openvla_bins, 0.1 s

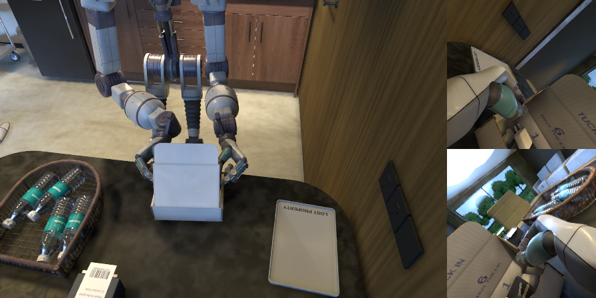R -225 97 1049, 42 76 -49, -90 30 -30, 0, tips 21 48 154, 26 69 155, 9 56 79. L -8 104 1037, -50 73 -46, -86 -36 37, 0, tips 21 -44 153, 25 -69 156, 9 -56 79. Base. Camera 910, 0 -72 -70

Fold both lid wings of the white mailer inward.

128 128 128 128 128 128 0 128 128 128 128 128 128 128 128 128 128 128 128 128 128 128 0 128 128 128 128 128 128 128 128 128 128 128 128
